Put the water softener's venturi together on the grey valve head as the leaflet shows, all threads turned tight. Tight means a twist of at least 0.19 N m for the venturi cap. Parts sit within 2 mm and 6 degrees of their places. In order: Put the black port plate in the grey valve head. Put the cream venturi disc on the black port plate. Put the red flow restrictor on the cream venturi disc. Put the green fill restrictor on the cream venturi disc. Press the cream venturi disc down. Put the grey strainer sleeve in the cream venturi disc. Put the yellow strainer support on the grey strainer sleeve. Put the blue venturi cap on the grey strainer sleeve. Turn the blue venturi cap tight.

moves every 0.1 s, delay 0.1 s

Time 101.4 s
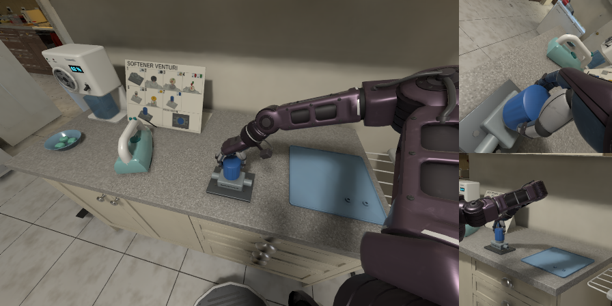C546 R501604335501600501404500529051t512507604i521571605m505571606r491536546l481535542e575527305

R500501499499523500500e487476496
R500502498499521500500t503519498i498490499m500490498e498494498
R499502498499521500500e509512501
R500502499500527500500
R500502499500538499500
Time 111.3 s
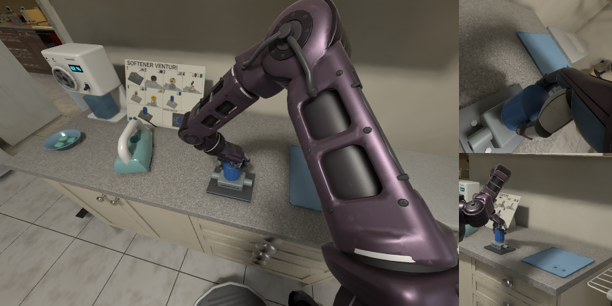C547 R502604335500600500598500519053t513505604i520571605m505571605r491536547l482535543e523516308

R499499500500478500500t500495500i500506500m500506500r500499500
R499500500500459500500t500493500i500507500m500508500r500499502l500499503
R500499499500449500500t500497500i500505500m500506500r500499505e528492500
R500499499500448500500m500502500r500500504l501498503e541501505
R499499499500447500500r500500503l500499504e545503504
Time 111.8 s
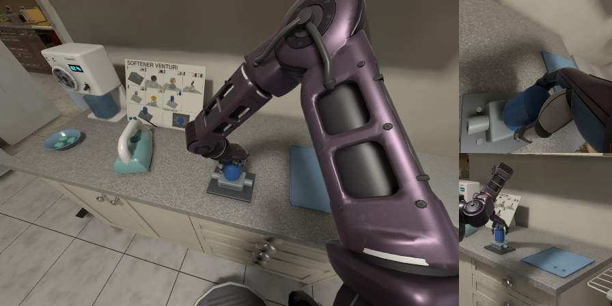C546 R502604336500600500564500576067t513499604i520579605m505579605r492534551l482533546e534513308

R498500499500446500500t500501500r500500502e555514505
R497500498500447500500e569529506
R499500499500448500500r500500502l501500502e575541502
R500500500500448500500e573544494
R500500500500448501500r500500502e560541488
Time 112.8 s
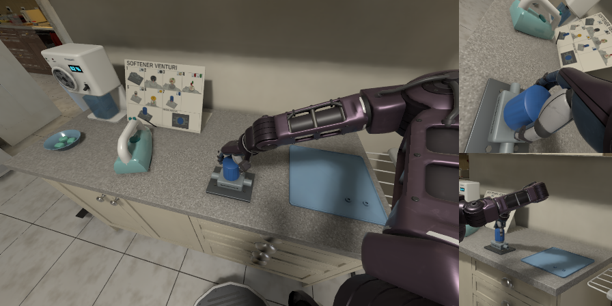C547 R501604335502600500414501551066t513500604i520579605m505578605r492534555l482533550e578532305

R500499501500465500500
R500500500500462500500
R499500499500459501500
R498500498499454501500
R498499498500449500500e474519517
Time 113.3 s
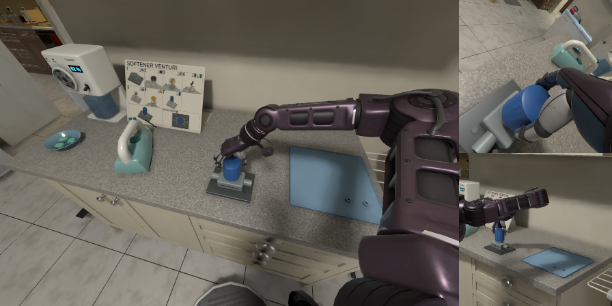C547 R501604335501600500403501477066t513500604i520578605m505578605r492534555l482533550e576545308

R498499498500447500500
R499500498500450500500e463506517
R499500498500468500500
hold
hold
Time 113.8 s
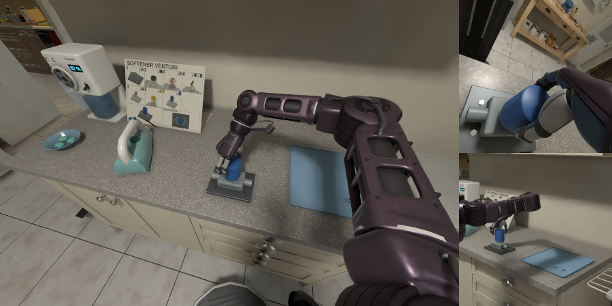C547 R501604335499600499438499422066t513500604i520578605m505578605r492534555l482533550e564548314

hold
R500500500t500506500i500494500m500495500
R500500500501500499500
R501500499t500506500i500494500m500495500
Rt500506500i500494500m500495500
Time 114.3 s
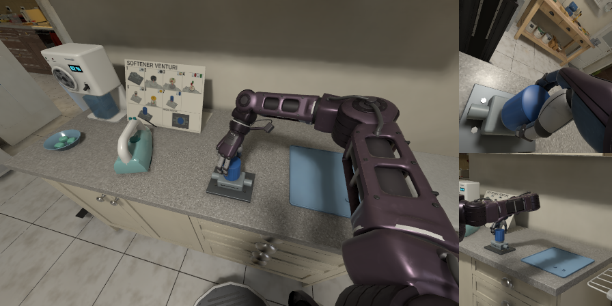C547 R501604335500600500438501422057t513504604i520573605m505574605r492534555l482533550e564548315

R500500498500501500500t500501500i500499500m500495500
R499500499500502500500m500498500
Rt501508500i499496500m500498499r500500499l500500499
R499499499500505500500t501516499i499493500m500495499r500500498l500500498e504496498
R499500499500522500500t502521498i499490499m500492498r500500497e516492493
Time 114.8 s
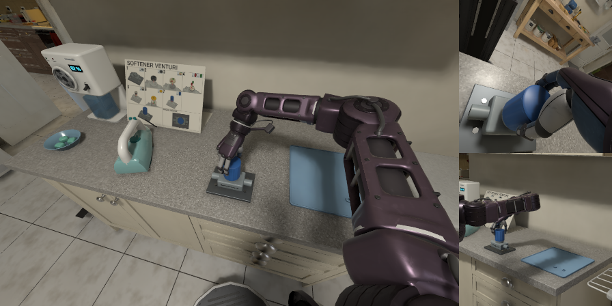C547 R502604335500600500435500424053t512506604i520572605m505572605r492534555l482533550e565547314

R499500499501541500500i499490500m500492499l501500498
R500499499501551500500t501520498i499489500m500491499r500500498l501500498
R499499499500552500500r500500498e529484482
R499500500500548501500t502519498i499488499m500490499r500500498l500500498
R499500500501542501500r500500498l500500498
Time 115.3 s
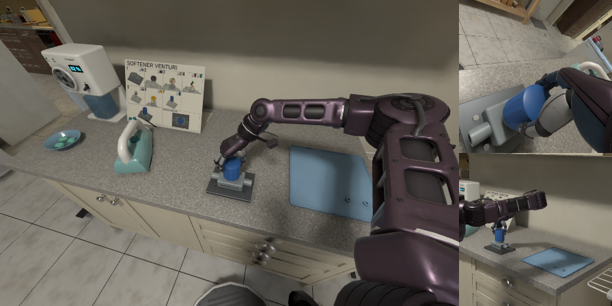C547 R501604335501600500400501497051t512507604i521571606m506571605r492533551l483533547e578540307

R499500500501538500500e497464492
R499500499500534500500i498489499r500500498l500500498e492467495
R499500499499530500500e499488497
R499500499499530500500e506512500
R500501499500537500500e507524503
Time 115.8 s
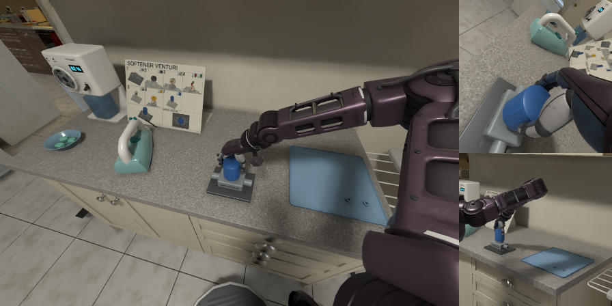C547 R502604335501600500413501549051t512507604i520571605m505571605r492533549l482533544e578531304

R500500500501546500500r500501499l500501499
R500500500501552500500
R500500500501554500500e468502518
R499500500501554500500e453483518
R499500499501554500500r500501499l500501499e440465513
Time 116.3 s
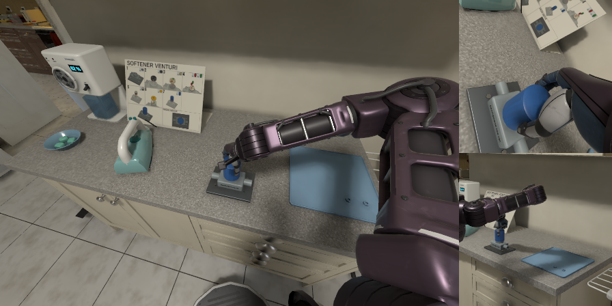C547 R502605335500600500489500599052t512507604i520571605m505571605r492534548l482534543e567534311

R500500499500553499500e432459506
R500500500500554499500e430461499
R500500499500554499500t503520497r499501500l500501500e431467492
R501500499501554499500e443482492
R501500499500554499500e455494494
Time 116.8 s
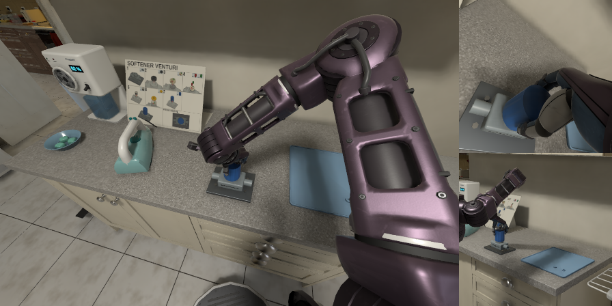C546 R502604335500600501575500566052t513506604i520571605m505570605r491535547l481535543e535517311

R500500499500553499500e461499495
R499500499500538500500e474500496
R499500499500517500500t502521498i499491499m499493498
R500499499
hold
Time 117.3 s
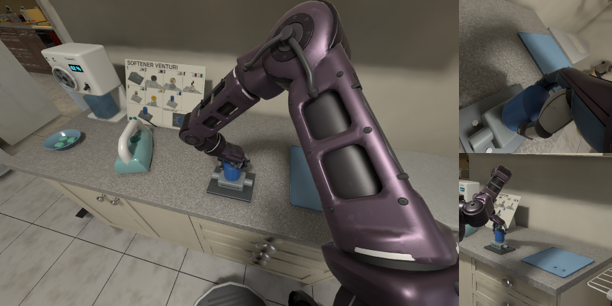C547 R502604335500600501598500519051t513506604i520570605m505570605r491536547l481535543e524517309

Rt502519498i499492499m500494499
Rt501509500i499496500m500497500
Rt500499500i500501500m500501500
Rt500497500i500502500m500502500
R500500499500499500500t500496500i500504500m500505500
R499500499500484500500t500494500i500507500m500507500r500499502l500500501
R499500499500464500500t500496500m501506500r500499503l501498504
R499499499500451500500t500498500l500499503e521489497
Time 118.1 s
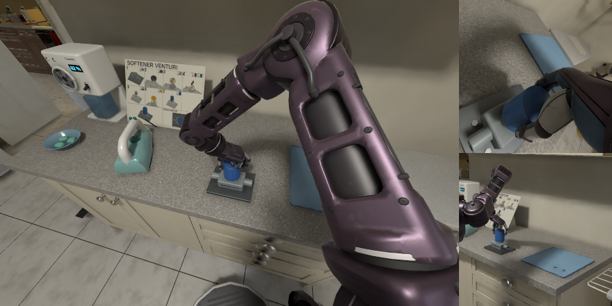C547 R502605335500600500594500534064t513500604i520576605m504576605r491535548l481535543e526515308

R500499498500447500500t500501500i500501500r500499505l501498504e539499504
R499499499500447500500l500500503
R499500500500447500500r500500504l500500501e551509504
R498500499499447500500r500500502l500500501e563520504
R499500498499447501500r500500502l500500501e573533501
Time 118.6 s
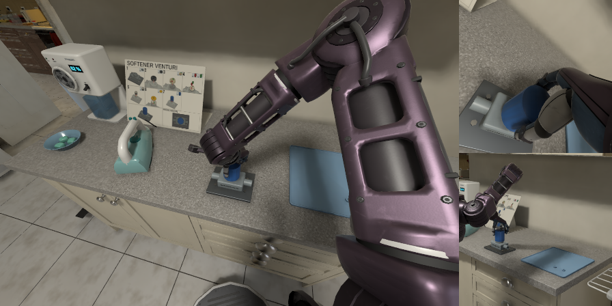C547 R502605335501600500527500596066t513500604i520578605m505578605r491534554l481534548e550518310

R499499499500447501500e574543496
R500499499500448501500e566546490
R500500500500449501500l501500501e552538486
R500500500500450500500
R499500500500455501500
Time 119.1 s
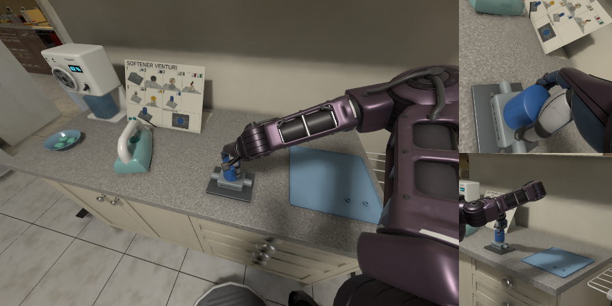C547 R501605335502600499431502572066t513500604i520578605m505578605r491534556l482533550e578534305

R498499500500461501500l500499501e506494495
R499499501500466501500e505508499
R500500501500466501500e506522502
R500500500500463501500
R499499499500460500500
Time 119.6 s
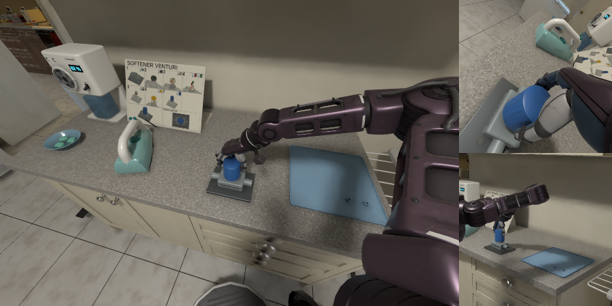C547 R502605335501600500401501514066t513500604i520578605m505578605r491534556l482533551e580540305

R498499498500455500500
R498500498500450500500
R499500499500447500500e467514519
R499500499500447500500e460503519
R499500498500462500500e469497513
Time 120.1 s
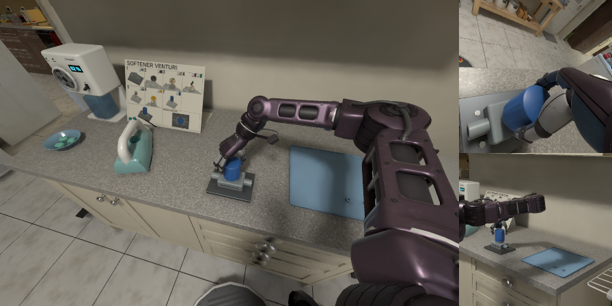C547 R501605335500600500427500432066t513500604i520578605m505578605r491534556l482533551e567549313

R499500498500483500500
R500499499
hold
Rt500504500i500497500m500498500
Rt500507500i500494500m500495500
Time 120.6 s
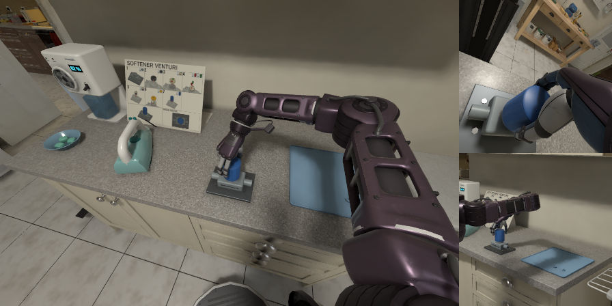C547 R501604335500600499438499422066t513500604i520578605m505578605r491534556l482533551e563548315

R499500499501500499500
R499499499501501499500t500506500i500494500m500495500
Rt500501500i500494500m500495500
Rm500495500
R499500499500501500500t500502500i500499500m500499500
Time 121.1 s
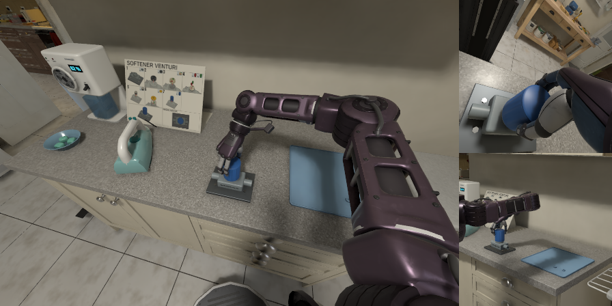C547 R501604335500600500437500422054t513504604i520571605m505571605r491534556l482533551e564548315

Rt500511500i499497500m500498500r500500499l501500499
R500499499501502500500t501519499i499494500m500495499r500500497l501500498
R500499499501517500500t501522498i499491499m500492498
R499500499500537500500t501520498i499490499m500491498l501500498e527492488
R499500499500549500500i499489500r500500498l501500498
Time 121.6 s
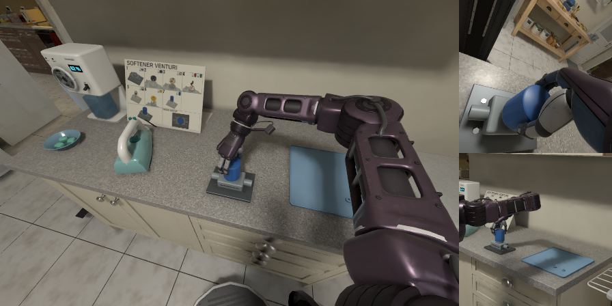C547 R502605335501600501425501434052t512507604i521571605m506571605r491534553l482533549e570546312

R499499499501552500500t502520498i498489500r500500498
R499499499501549500500r500500498l500500498e522478484
R499500500501544501500r500500498l500500498
R499500500500540501500
R499500499500535501500r500500498l500500498
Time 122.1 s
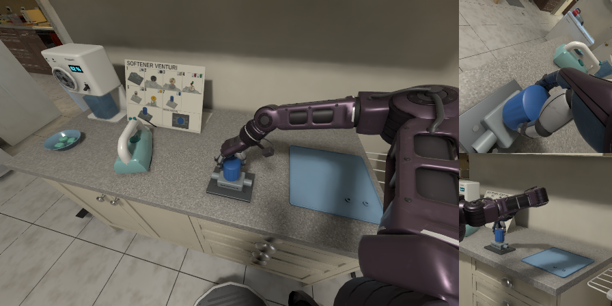C546 R501605335501600501402501521052t513507605i520571606m505571605r492533550l482533546e578534305

R499500499500531500500e495478496
R499500499500529500500e503503499
R499500499500532500500r500501498l500501499e509523502
R500500500500542500500
R500500500501550500500
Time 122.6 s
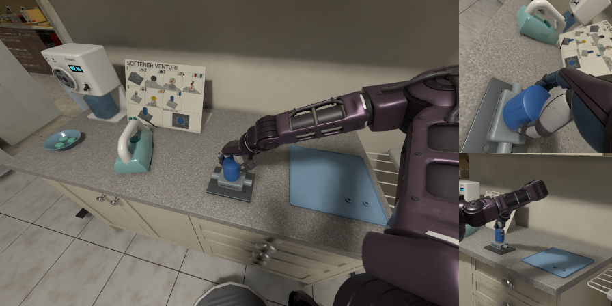C547 R501605335501600500425501566051t511507604i520571606m505572605r492534548l482533544e578535305

R499500500501554500500e475506516
R499500500501554500500e460492518
R499500500500553500500e445473515
R499500499500554499500e435462510
R500500499501554498500e430461502
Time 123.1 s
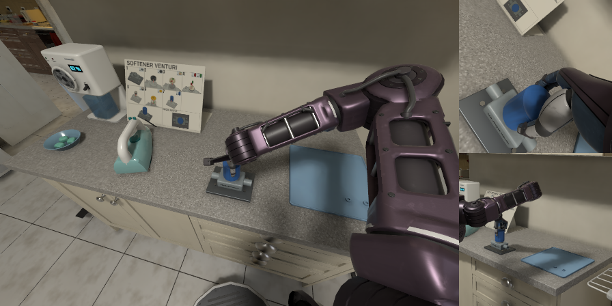C547 R501605335499600499519501598051t512507605i520571606m505572605r492534548l482534543e556527313

R500500499501554498500e430464494
R501500499501554499500t504520498i499489499r500501499l500501499e439475491
R501500499500555499500e450489493
R500500499500553499500e459497495
R500500499500546500500e469501496
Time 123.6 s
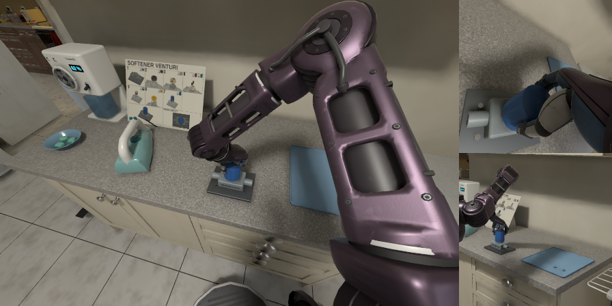C547 R502605335500600501591499540051t513506605i520570606m505571605r492535547l482535543e528517310

R499500499500526500500
hold
hold
Rt502518498i499492499m500493499r500501500
Rt501507500i500497500m500497500
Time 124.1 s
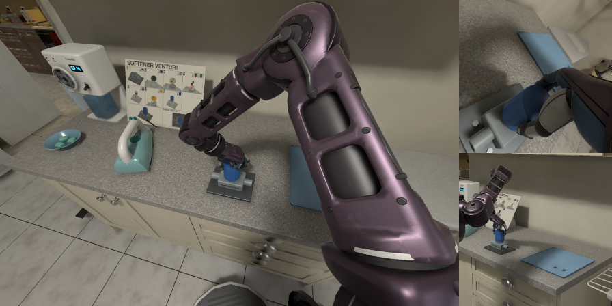C547 R502605335500600501598500519052t512506605i520571605m505571605r492536547l482535543e524517309

Rt500499500i500501500m500501500r500499500
R500500499499496499500t500497500i500503500m500503500r500499500
R499500499499478500500t500496500i500505500m500505500
R499500499500459500500t500495500i500507500m500506500r500500501l500500502
R500499498499449500500i500505500r500499505l500499503e526491499
R499499498499447500500t500499500r500499504l501498505e541500504
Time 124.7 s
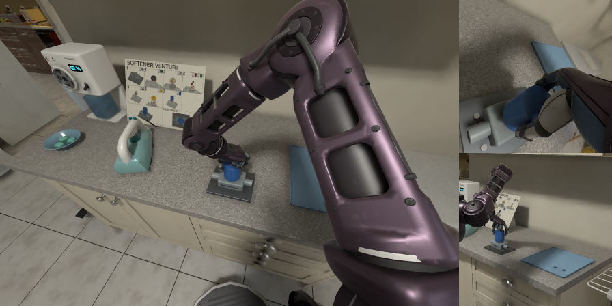C547 R502605335501600500583499555064t512501605i520577606m505577605r492535548l481535543e530514308

R499500499499447501500l500499503e547504504
R499500499500447501500r500500504l500500502e553511503
R498499499500447500500l500500501e565524504
R498500498500448500500r500500503l501500501e572537501
R500500500500447501500r500500502l501499503e572543494
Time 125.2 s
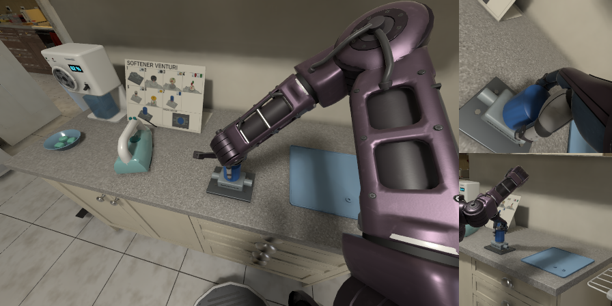C547 R501605335501600499502501600065t512500605i520578606m505578605r492534554l482533548e559523310

R500500500500447501500l500500501e563541488
R500500500500450501500l500500502e547531486
R500500499499452500500
R499500499499457501500
R498499501500463502500e505498496
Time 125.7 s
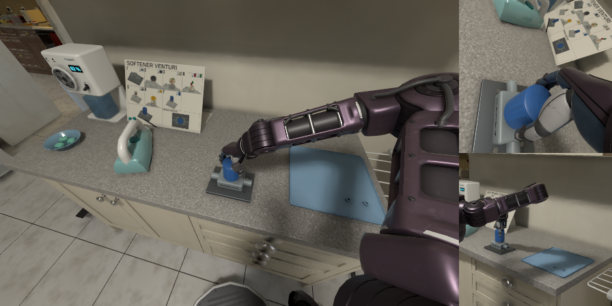C547 R501605334502600499422502563065t512500605i520578606m505578605r492534555l482533550e578533305

R499499502500466501500
R500500501500466500500
R499500500500462500500
R499500498500458501500
R499499498499453501500
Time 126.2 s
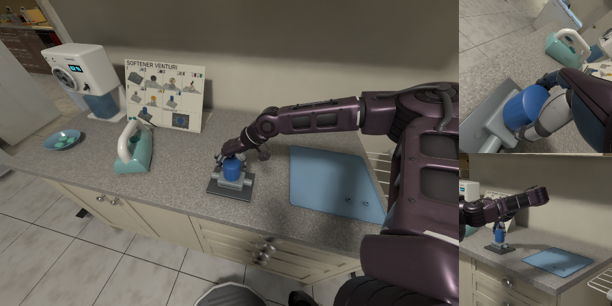C547 R501605335501600500400501495065t512500605i520578606m505578605r492534555l482533550e578542307

R499499498499449501500e474518517
R498500499500447501500
R498500499500450500500e462504517
R499500498500468500500
hold
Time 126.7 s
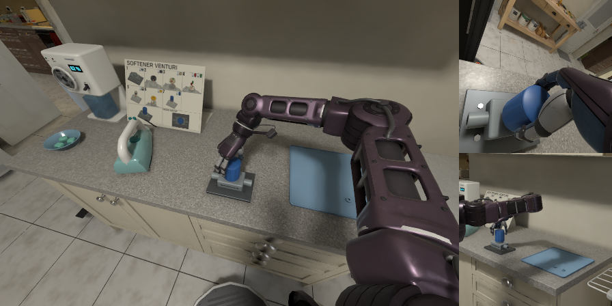C547 R501605335500600499436499423065t512500605i520578606m505578605r492534555l482533550e564548314

R501500498501498499500
hold
Rt500505500i500496500m500495500
R498499500
R499499500501500499500i500496500m500495500
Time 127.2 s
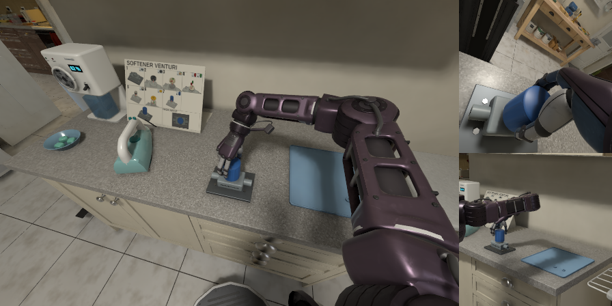C547 R501605335501600499437500422059t513503605i520575606m505574605r492534555l482533550e563548315

R499499499501501500500t500504500i500496500m500495500
R499500498501501500500t500499500i500496500m500495500
Ri500496500m500495500
R500499499i500496500m500501500
R500499500500502500500i500495500
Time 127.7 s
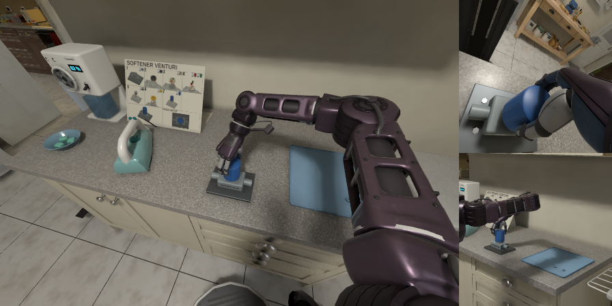C547 R501605335501600500437501423055t512503604i520570606m505571605r492534555l482533550e564548315

R500500500500506500500t500503500i499499500m500498500
R500500499501522500500t500510500i499496499m500494499r500500499l500500499
R499500500501541500500t501517499i499492499m500490498r500500497l500500498e529491487
R500499500501551500500t501519499i499490499m500490498l501500498
R500499500501552501500t501519498i499489499m500489498l501500498
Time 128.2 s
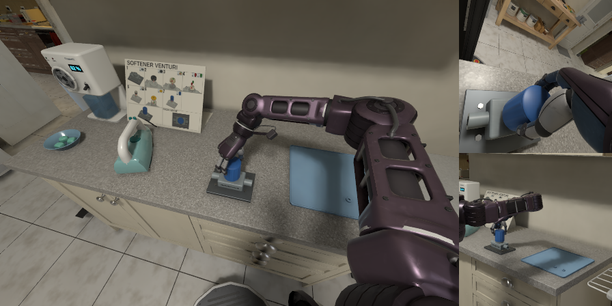C547 R501605335502600501411502454052t512506604i521570605m505571605r492534554l482533549e574545310

R499499500500548501500i498488499m500488498r500500498l501500498e519477485
R499499500500543501500r500500498
R499500500501538500500r500500498l500500498
R500499499501534501500e495471494
R500499499500530501500m500489498r500500498l500500498
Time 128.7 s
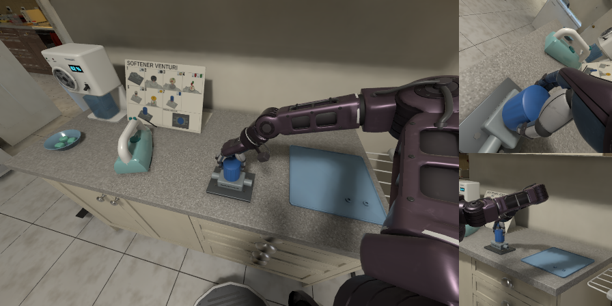C546 R502605335502600501406501535051t513506604i521570605m505570605r492534551l483533546e577531305

R500500499500529500500
R500500498500536500500
R500500499500546500500i499489499r499501498l500501499
R500499500501552501500e484511513
R500499499501553500500
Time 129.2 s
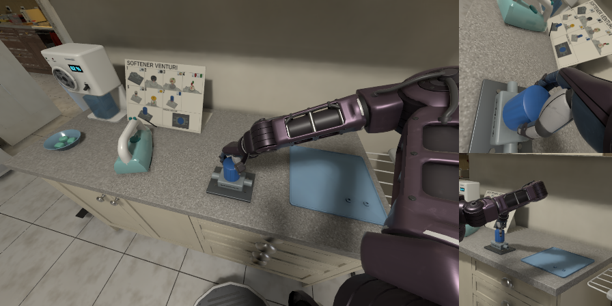C547 R502605335501600499444501583051t512506604i521570605m505570605r492534548l482534544e574534307

R500500499501553500500e458493517
R500500498501552500500i498489499r500501499l500501499e445476513
R500499498501538500500e454475506
R499499498501517499500
hold
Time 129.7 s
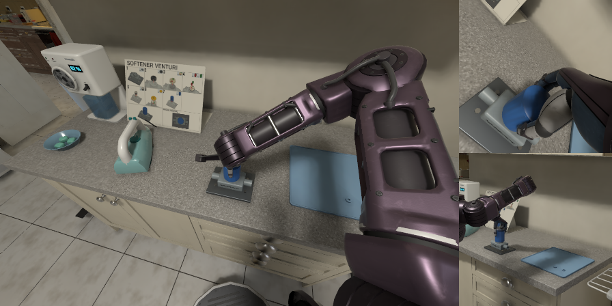C547 R502605335501600501522499598051t511506604i521569605m505570605r492535547l482535543e555526313

R500499499500501500500t503519499r500501500
hold
hold
R500499498500504500500e493494499
R500499498500510500500e485490499
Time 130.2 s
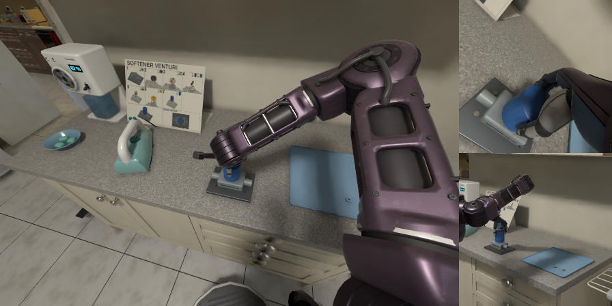C547 R502605335500600500525500597051t513505605i521569605m505570605r492536547l482535543e553526312

R499499498501514499500e479488499
R499500498501516499500e477489499
R499499498501516500500e477487497
R500499498500516500500e478488496
R499500498500516500500e479489496
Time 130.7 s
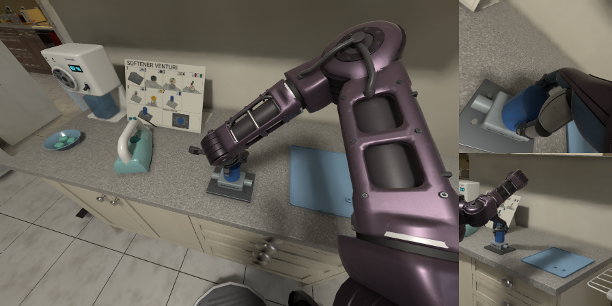C547 R502605335501600500548499588051t513506605i521569605m505570605r492536547l482535543e543519311

R499500498501516500500e479490496
R500499498501515500500
R499499498500515499500e487499499
R499500498500516499500
R500499498501516500500
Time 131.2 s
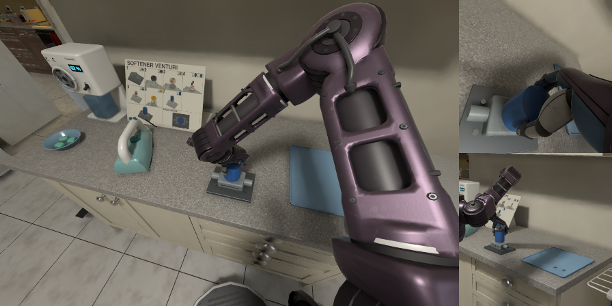C547 R502605335501600500570500571051t512506605i521569605m506570605r492536547l482535543e535517310

R500500498501516500500e489500500
R500500498500516500500t505519498e484496497
R500499498500513499500
R500499498500509499500
R500500498500507500500t507519498
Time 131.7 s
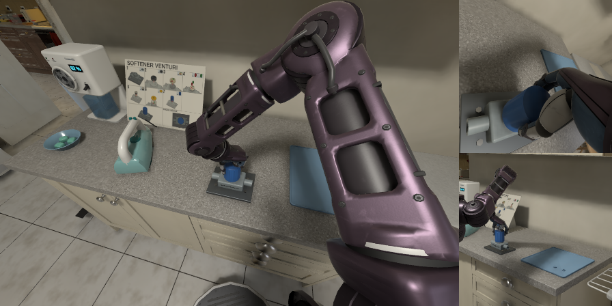C547 R502605335501600500586499550051t510506604i522569605m506570605r492536547l482535543e530517310

R500500498501506500500
R500499497501506500500t508520498
R499499499500498500500
Rt509520499i497490499m498489498
hold
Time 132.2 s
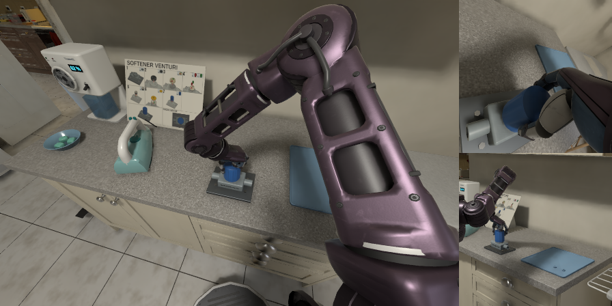C547 R502605335500600500587500549051t511505604i521569605m506570605r492536547l482535543e530517310

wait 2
Rt504510500i499495500m500495499
Rt500500499i501500500m501500500
Rt500498500i500502500m500502500
Rt501496500i500504500m500504500
Rt501492500i499511500m500510500r500500501l500500501
Rt501494500m500509500r500499504l500499503
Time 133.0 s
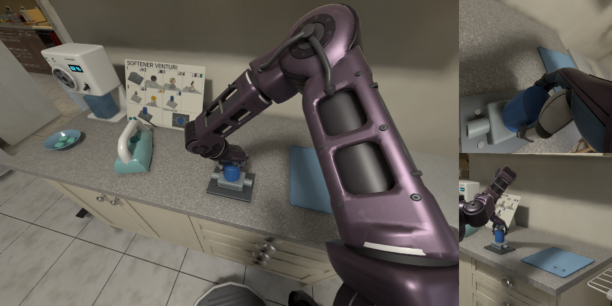C547 R502605335500600500587500549061t512500604i521574606m505574605r492536547l482535543e530517310

R500500498t501498500i499506500m500506500r500499503
Rr500499505l501498504
Rl500500503
Rr500500503
Rr500500502l500500501
